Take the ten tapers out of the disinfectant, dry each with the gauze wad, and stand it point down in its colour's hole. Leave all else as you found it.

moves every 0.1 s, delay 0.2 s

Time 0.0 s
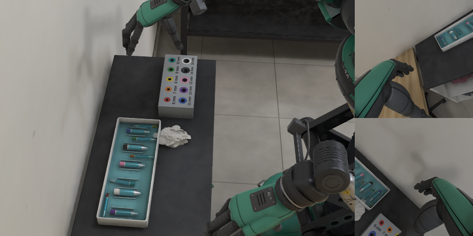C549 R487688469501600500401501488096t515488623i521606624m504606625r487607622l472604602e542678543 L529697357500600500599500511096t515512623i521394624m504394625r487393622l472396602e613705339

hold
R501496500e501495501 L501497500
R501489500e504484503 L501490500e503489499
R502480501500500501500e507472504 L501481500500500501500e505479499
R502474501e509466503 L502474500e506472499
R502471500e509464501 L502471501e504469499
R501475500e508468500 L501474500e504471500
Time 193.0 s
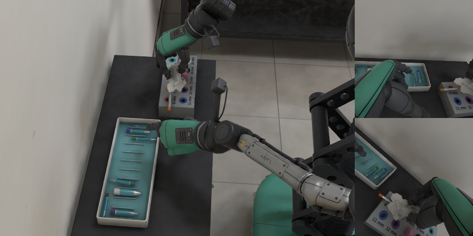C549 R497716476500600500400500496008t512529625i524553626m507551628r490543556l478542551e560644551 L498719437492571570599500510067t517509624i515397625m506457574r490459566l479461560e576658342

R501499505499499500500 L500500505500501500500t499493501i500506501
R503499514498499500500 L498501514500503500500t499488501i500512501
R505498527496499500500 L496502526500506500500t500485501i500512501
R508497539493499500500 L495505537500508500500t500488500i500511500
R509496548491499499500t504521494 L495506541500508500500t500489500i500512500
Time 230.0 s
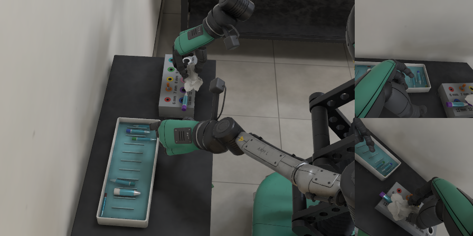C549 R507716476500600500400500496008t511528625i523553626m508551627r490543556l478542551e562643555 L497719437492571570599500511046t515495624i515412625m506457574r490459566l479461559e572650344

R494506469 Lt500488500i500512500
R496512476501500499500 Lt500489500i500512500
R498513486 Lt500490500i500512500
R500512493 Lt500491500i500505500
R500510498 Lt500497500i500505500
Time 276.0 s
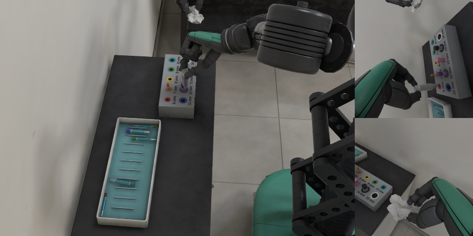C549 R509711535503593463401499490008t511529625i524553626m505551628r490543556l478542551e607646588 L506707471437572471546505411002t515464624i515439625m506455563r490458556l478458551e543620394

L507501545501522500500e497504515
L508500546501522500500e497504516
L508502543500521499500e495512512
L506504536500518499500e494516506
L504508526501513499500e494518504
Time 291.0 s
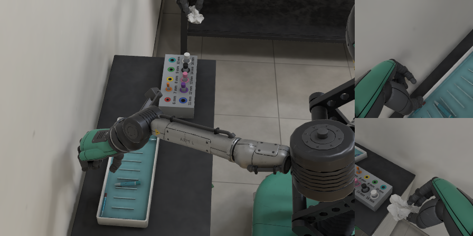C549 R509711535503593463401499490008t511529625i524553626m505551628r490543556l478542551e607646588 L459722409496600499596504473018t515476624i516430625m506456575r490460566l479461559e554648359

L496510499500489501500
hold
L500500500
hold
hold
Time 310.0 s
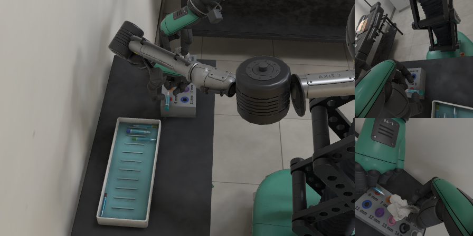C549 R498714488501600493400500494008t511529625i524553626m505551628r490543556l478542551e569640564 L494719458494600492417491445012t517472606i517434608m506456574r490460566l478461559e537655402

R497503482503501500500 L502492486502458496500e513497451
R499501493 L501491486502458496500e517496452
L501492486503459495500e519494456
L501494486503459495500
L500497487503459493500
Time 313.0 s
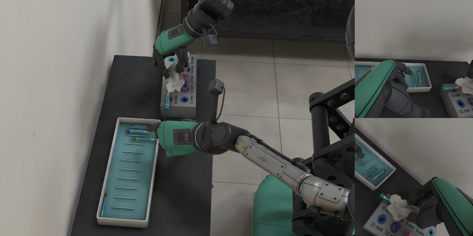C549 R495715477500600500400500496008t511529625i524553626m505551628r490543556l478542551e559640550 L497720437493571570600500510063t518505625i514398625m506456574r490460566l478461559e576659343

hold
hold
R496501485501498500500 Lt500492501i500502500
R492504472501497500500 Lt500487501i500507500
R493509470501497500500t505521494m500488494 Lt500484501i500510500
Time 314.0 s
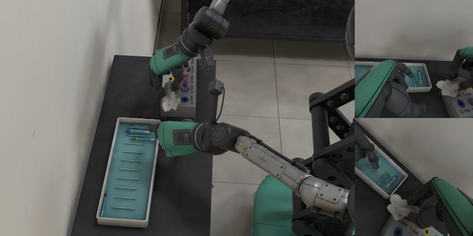C549 R493721465500600501400500493008t512529625i524553626m506551628r490543556l478542551e555644539 L497720437493571570600500510039t515489624i515414625m506456574r490460566l478461559e576659343

R502506502 Lt500492500i500512500
R504505502 Lt500501500i500503500
R507503501 Lt501495499i501507499m500500497r500500498l501500498
R509502501t505523493i497490496m499488493 Lt500498500i500504500m500501500r500500501l501500500
R509501500t505526492i497489496m499487493 Lt500499500i500503500m500500501r500500501
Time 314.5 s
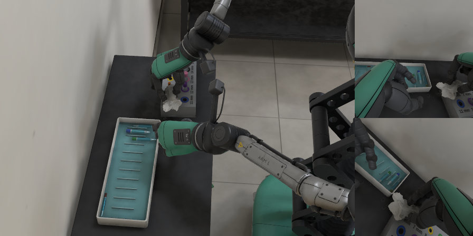C549 R494724466500600501400500493008t512529625i524553626m506551627r490543556l478542551e555646539 L497720437493571570600500510020t515477624i515428626m506456574r490460566l478461559e576659343

R509501500t505529490i496488495m500485492 Lt500495499i500506499m500500499r500499499l500500499
R509500500t505531489i496486494m501485492 Lt500501500i500501500m500500501r500499500l500500501
R509501500t505533487i496485493m500484490 Lt500497499i500504499m500500499r500500499l500500499
R509501500t506534486i497484493m499483490 Lt499501501i499498501m500500501r500500501l500500501
R509500500 Lt500498500i500502500
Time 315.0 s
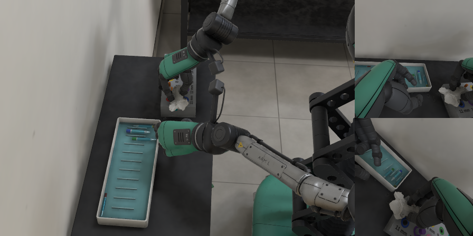C549 R499724466500600501400500493006t513530625i523552626m505550627r490543556l478542551e555645541 L497720437493571570600500510013t515473624i516434625m506457573r490459565l479461559e576659343

R508500500i495487494m497483490 Lt500494499i500506499m500500498r500500498l500500498
R508500500t508533487i493489495 Lt500501500i500499500m500500501r500500501l500500501
R505497500 Lr500500501
R503494500i497486494
R500492500t508530489i497488495m498483490
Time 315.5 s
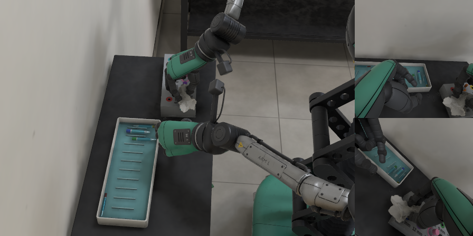C549 R503724465500600501400500493005t509531625i523551625m507551628r490543556l478542551e556645542 L497720437493571570600500510009t515471624i515436625m506457573r490460565l478461559e576659343

R500492500t507521494i497492497m498487493 Ll501500500
R500491502t508518496i497495498m499489494
R501491505 L500500501
R501488511499500500500t506519495e506490512 L502500507500501500500
R501485519497499500500t505520494e510489519 L504501514500503500500
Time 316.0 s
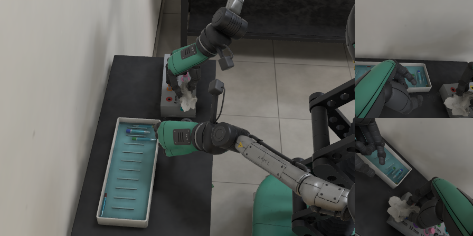C549 R503720466500600501400500493007t511529625i525553626m504551628r490543556l478542551e556643543 L497720437493571570600500510014t515474624i515433625m506457574r490459566l479461560e576659343

R501485532495499500500i498491497 L507501525500505500500
R503489543494499499500 L510503533500507500500
R503491549493499499500 L510504535500507500500
R503492551492499499500 L509505531500506500500
R503493552492498499500 L508506526500505500500
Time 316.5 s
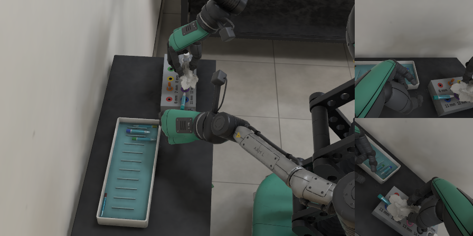C549 R504714480500600494400500492008t512529625i525553626m508552628r490543556l478542551e563639557 L500721448499571571600500502014t515474624i515433625m506457574r490459566l479461560e572661346

R503493552492498499500 L507506521500505500500
R503495551492498499500 L505505515
R503498551492499499500 L503503510500502500500
R503500552492499499500
R503501552492499499500e535504517
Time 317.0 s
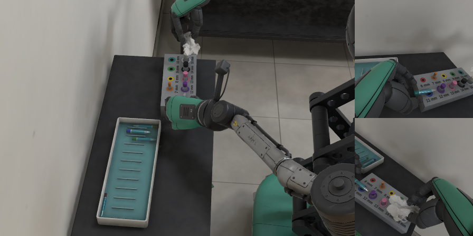C549 R505711506502598479401500488008t511529625i525553626m508552628r490543556l478542551e584640577 L504724459504571570600500494014t515474624i515433625m506457574r490459566l479461560e566665351

R503501551493498499500
R503501548493498499500t505521493i496491496m498488493
R503502538495499499500t505520495i497492497m498489494
R502500526496499499500
R501500513
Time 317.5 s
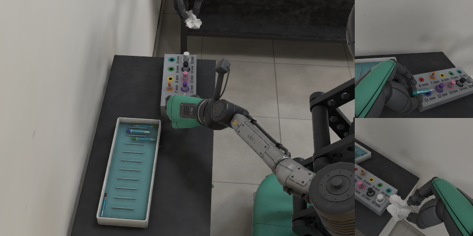C549 R507711531505594466401500486007t511529625i524552626m509551627r490543556l478542551e602644586 L504724460505571570600500493014t515474624i515433625m506457574r490459566l479461560e565665352

Rt505520494m497489494
hold
hold
hold
hold
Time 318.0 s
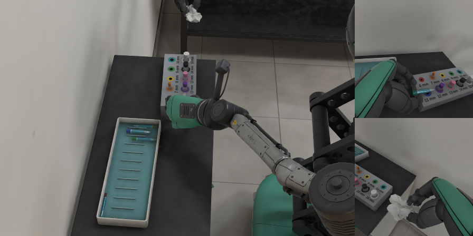C549 R507711536506593463401500486008t512529625i525553626m507552628r490543556l478542551e605645587 L504724460505571570600500493014t515474624i515433625m506457574r490459566l479461560e565666352

R500500492501501501500 L499495490500498500500
R499500483503501501500 L497491478500494500500
R499499469505501501500 L495488464500490500500
R498499458508501501500 L495489455500488500500
R498500450509502501500e469487488 L495493458500490500500
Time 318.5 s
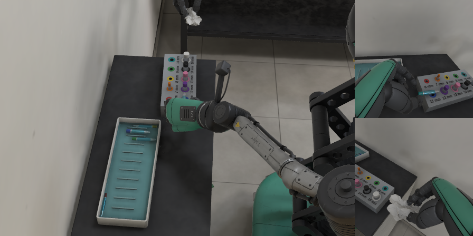C549 R507712532504594466401500487008t512530625i525553626m507552628r490543556l478542551e604645587 L503721454501571571600500499014t515474624i515433625m506457574r490459566l479461560e568664350

R497500447509502501500 L496498468500492500500
R497501446509502501500 L497501483
R497501446510502501500
R497502446510502501500
R498504447509502501500
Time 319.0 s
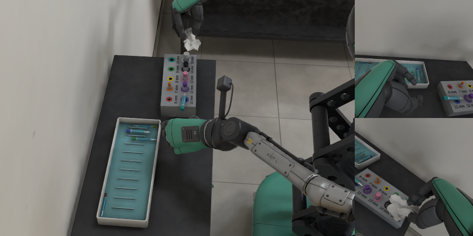C549 R506712506502598481401500489008t512530625i525553626m507552628r490543556l478542551e588640579 L501719438491571570599500513014t515474624i515433625m506457574r490459566l479461560e578660342

R498506449508502501500e459497459
R498506454508502501500e464496458 Le499497500
R499505465507501501500
R499503477504501501500
R500502489
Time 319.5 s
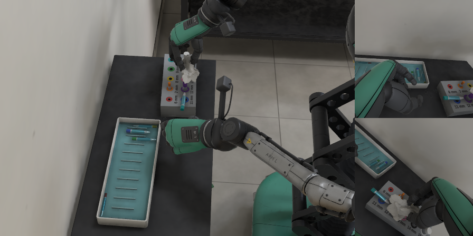C549 R505715481500600498400500493008t512530625i525553626m507552628r490543556l478542551e566638560 L500719438491571570599500513014t515474624i515433625m506457574r490459566l479461560e578660342

hold
R500500501500500500500
R500500501
R500500498
R498501485
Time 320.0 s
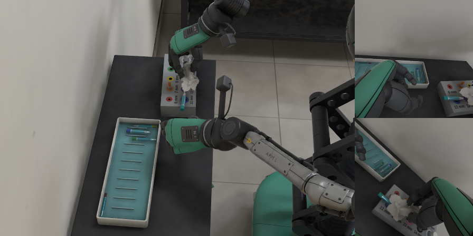C549 R504716478500600500400500493008t512530625i525553626m507552628r490543556l478542551e562638554 L501719438491571570599500513014t515474624i515433625m506457574r490459566l479461560e578659342

R496504472
R496509471500500499500
R498513477
R499514486
R500513493
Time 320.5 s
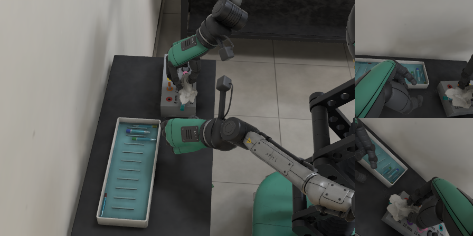C549 R503718468501600500400501493008t512530625i525553626m507552628r490543556l478542551e558640546 L501719438491571570599500513014t515474624i515433625m506457574r490459566l479461560e578659342

R500510499
R501508502
R502506503
R503505502
R505504501t505521494i497491496m499488494
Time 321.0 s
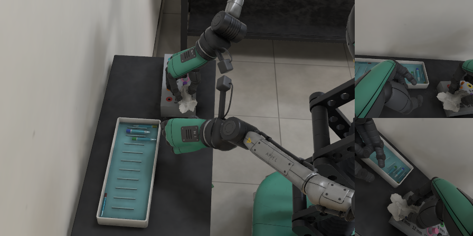C549 R503724465500600500400500493008t512529625i525553626m507551628r490543556l478542551e556644542 L501719438491571570599500513014t515474624i515433625m506457574r490459566l479461560e577659342

R507503501t505524493i496489496m499487493
R508501501t505527491i496488495m498486492
R508500500t506530490i496487495m496485492
R505497500t506532488i496486494m496484491
R503495500t507535486i496485493m499482489
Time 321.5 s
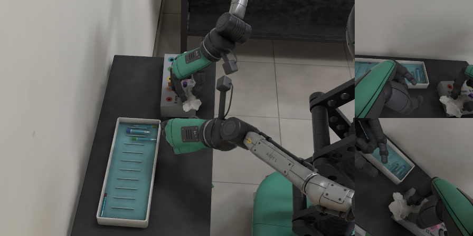C549 R506725466500600500400500493007t511530625i524552626m507551627r490543556l478542551e556644543 L501719438491571570599500513014t515474624i515433625m506457574r490459566l479461560e578659342

R501493500
R500492500t507526491i496490496m498485492
R500491502t508518495i495497498m499489494
R500491504 L501499501
R500488511499499500500i497494497 L503500509501503500500
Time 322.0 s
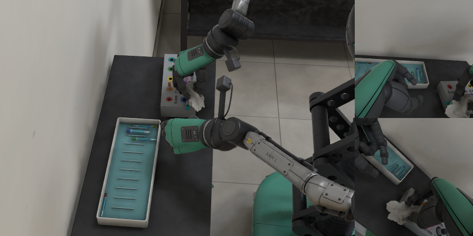C549 R507722466500600500400500493004t508531624i526550625m508552628r490543556l478542551e556643544 L501719438491571570599500513014t515474624i515433625m506457574r490459566l479461560e577659342

R500485520498499500500 L505501519501506500500
R500486532496499500500 L508503531500510500500
R501489542494499499500 L511504538500513500500
R501491549493499499500 L511507537500512500500
R500491551492498499500 L509508530500510500500e482505513
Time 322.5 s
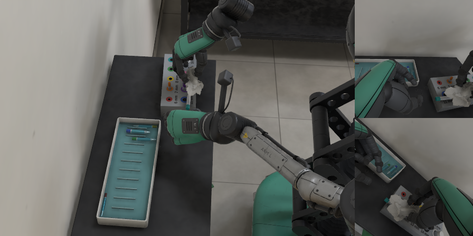C549 R507716475500600496400500492007t511530625i525553626m507552628r490543556l478542551e561639553 L503720447499570571600500502014t515474624i515433625m506457574r490459566l479461560e574661344

R500492552492498499500e541498540 L507507521500507501500e486503511
R501493552492499499500e542499535 L504504513500505501500e491502507
R501495551492499499500e541502530 L502502506
R501499551492499499500e539506525
R499499552492499499500e539506522
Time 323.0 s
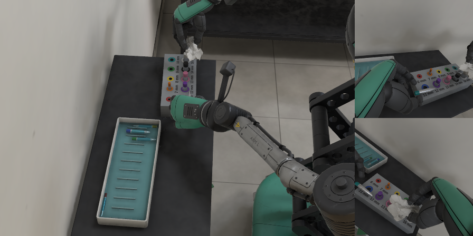C549 R507712499502599483401500490007t511530625i525553626m507552628r490543556l478542551e581639575 L507723459508571570599501488014t515474624i515433625m506457574r490459566l479461560e566664350

R500501553492498499500e535507517
R500502551493498499500t505521494i497491497m498487494
R500502548493499499500
R500501538494499499500t506524493i497489496m499486493
R501500526496499499500t505521494i497490496m500487493
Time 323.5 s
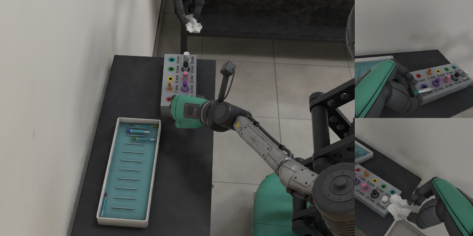C549 R507711527504595468401500487007t511530625i524554626m506552628r490543556l478542551e599642585 L508723459508571570599501488014t515474624i515433625m506457574r490459566l479461560e566664351

R501500512
R500500504t505519495i498492497m497489494
hold
hold
hold
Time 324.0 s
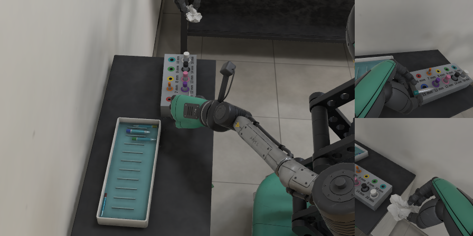C549 R507712536506593463401501486008t511530625i524553626m506552628r490543556l478542551e605645587 L507724459508571570599501488014t515474624i515433625m506457574r490459566l479461560e566664351

hold
L500502500500499499500
L500505501500497499500
L500508501500497500500
L500509501500497500500
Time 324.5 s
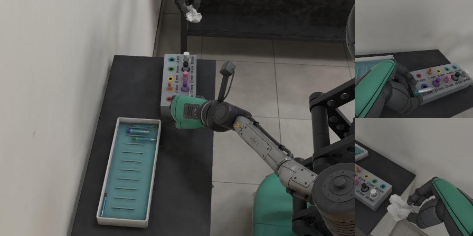C549 R507712536506593463401501486008t511529625i525553626m506552628r490543556l478542551e605645587 L507724459508570571599500489014t515474624i515433625m506457574r490459566l479461560e566664351

L500508500
L500506500
L500504500
L500503500
hold
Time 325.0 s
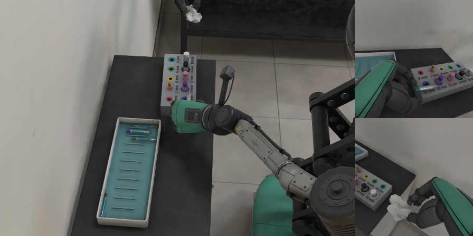C549 R507712536506593463401501486008t511529625i525553626m506552628r490543556l478542551e605645587 L507728460506570571600500492014t515474624i515433625m506457574r490459566l479461560e566668352

hold
hold
Lt500496500i500505500
hold
Lt500496500i500505500
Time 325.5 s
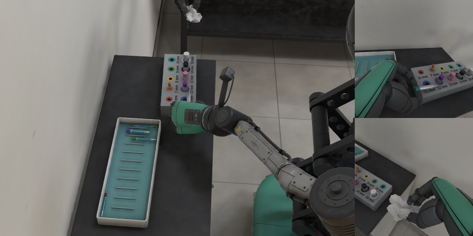C549 R507712536506593463401501486008t511529625i525553626m506552628r490543556l478542551e605645587 L507729460506570571600500492014t515474624i515433625m506457574r490459566l479461560e566668352

Lt500497500i500505500
Lt500497500i500505500
Lt500497500i501506500
Lt500497500i501506500
Lt500497500i501506500
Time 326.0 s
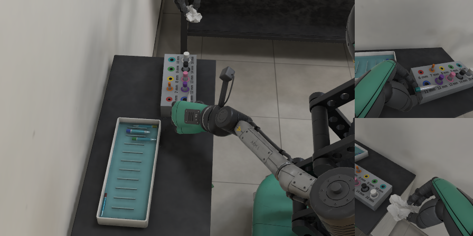C549 R507712536506593463401501486008t511529625i525553626m506552628r490543556l478542551e605645587 L507729460506570571600500492004t515468624i516442626m506457574r490459566l479461560e566668352

Lt500499500i500503499
Lt500493498i501508497m500500498r500500498l500500498
Lt501488496i502512494m500500497r500500497
Lt501484495i502511495m500500497l501500497
Lt502482494i502512494m500500497r500500497
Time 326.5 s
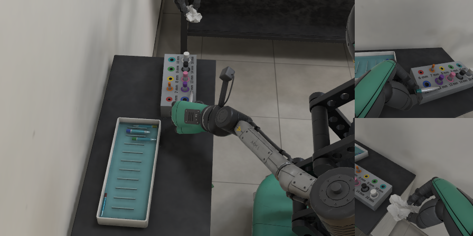C549 R507712536506593463401501486008t511529625i525553626m506552628r490543556l478542551e605645587 L507729460506570571600500492001t515468625i516448626m506457573r490460565l479461559e566668352

Lt502483495i502515494m500500497r500500497l501500497
Li503516494m500500497r500500497
hold
Lt502486496i503517494m500500497r500500497l500500498
hold
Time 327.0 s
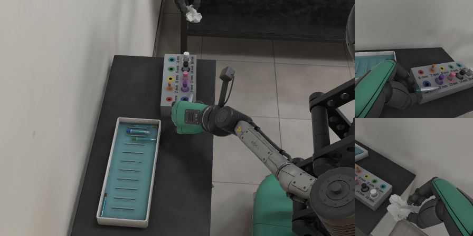C549 R507712536506593463401501486008t511529625i525553626m506552628r490543556l478542551e605645587 L507729460506570571600500492000t515465624i516445626m506457569r490460561l479461555e566668352

Lm500500497r500499497l500500498
hold
Lt503485495m500499498l500499499
L501499500
L501498500m500499498r499499499l500499499
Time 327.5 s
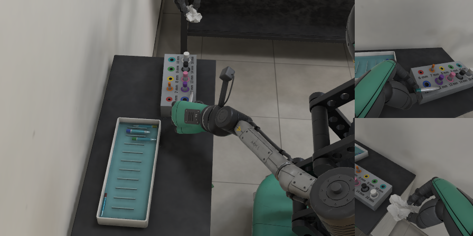C549 R507712536506593463401501486008t511529625i525553626m506552628r490543556l478542551e605645587 L507729460506570571600500492000t514465624i516446626m506457565r490459557l479461552e566668352

L500495500
L500491500
L500486501498501500500r500498499l500499499
L499482502496502500500
L498480504491505502500
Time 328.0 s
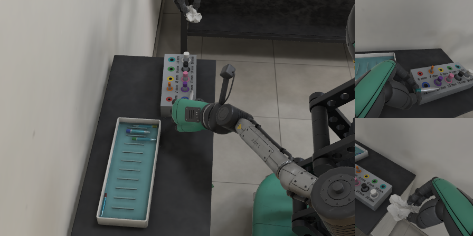C549 R507712536506593463401501486008t511529625i525553626m506552628r490543556l478542551e605645587 L507726460506571571600500492000t515465624i516446626m506455563r490458557l478459551e566667351

L496479507482510504500
L496480510474515506500
L496480511470517508500e470467525
L496482512469518510500
L496482512469519513500
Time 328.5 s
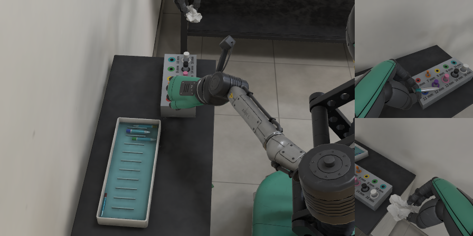C549 R507712536506593463401501486008t511529625i525553626m506552628r490543556l478542551e605645587 L506717462510588546597502476000t515465624i516446626m506455563r490457556l478458551e559657355

L498485511469519515500
L498487511471518518500e480478534
L499491510473518520500e484479531
L499493510475518521500
L500495509476518522500
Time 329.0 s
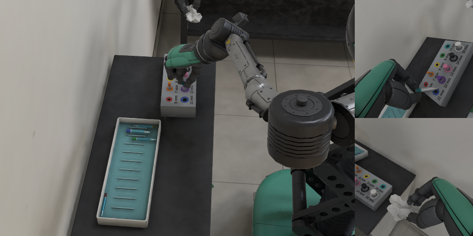C549 R507712536506593463401501486008t511529625i525553626m506552628r490543556l478542551e605645587 L503710465490599493583504444000t515465624i516446626m506455563r490457556l478458551e546644371

L500496508478518524500
L500497511482518524500
L500498517487519521500e495493520
L500499526492520514500
R500499500500500501500 L501500536496521507500
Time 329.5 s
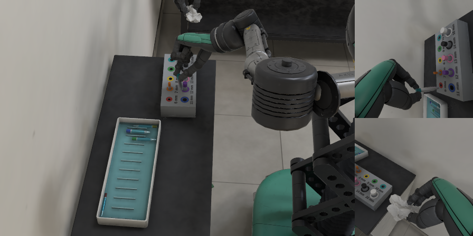C549 R507712536506593463401501486008t511529625i525553626m506552628r490543556l478542551e605645587 L501707469446578468558507419000t515465624i516446626m506455563r490457556l478458551e541638384

L502504542499521502500
L501501546501522500500t504484495i503516494e496500518
L501501546501522499500
L501501545501522499500
L500501540501519500500
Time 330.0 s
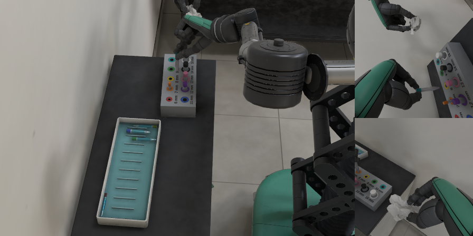C549 R507712536505593463401500486008t511529625i525553626m506552628r490543556l478542551e605644587 L501707490430570489523507403000t516465624i517446626m506455563r490457556l478458551e539637394

L501506531501515500500
L501510520501510499500
L500513509501505499500
L500513502e499509503
L500510500
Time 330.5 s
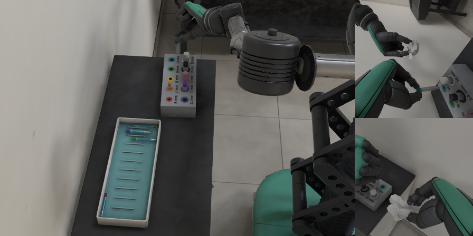C549 R507712536505593463401500486008t511529625i525553626m506552628r490543556l478542551e605645587 L501711507429570507496507400000t516465624i518446626m506455563r490457556l478458551e537639403

L500506500
L500502500
hold
hold
L499500499
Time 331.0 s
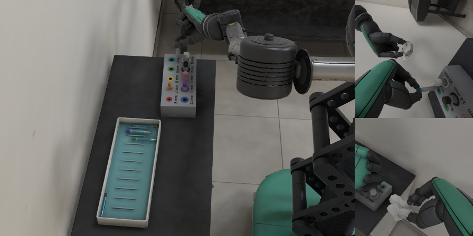C549 R507712536505593463401500486008t511529625i525553626m506552628r490543556l478542551e605645587 L501714507430570508496507400000t516465624i518446626m506455563r490457556l478458551e537642403

L498500498501500501500
L496500497502500502500
L495500497503500503500
L495500498
L496501499502500502500
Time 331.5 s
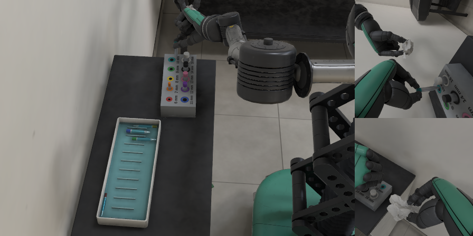C549 R507712536505593463401500486008t511529625i525553626m506552628r490543556l478542551e605645587 L500714507428569509496509401000t516465624i518446626m506455563r490457556l478458551e537644402

L496501501
L496502501
L496501502
L496502502
L497503502
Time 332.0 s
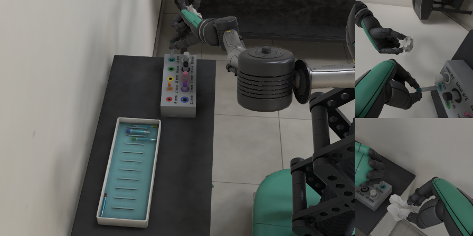C549 R507712536505593463401500486008t511529625i525553626m506552628r490543556l478542551e605645587 L497715507427567511496511401000t516465624i518446626m506455563r490457556l478458551e537647401

L498503501
L500504500
L501504500
L502505499
L502505499
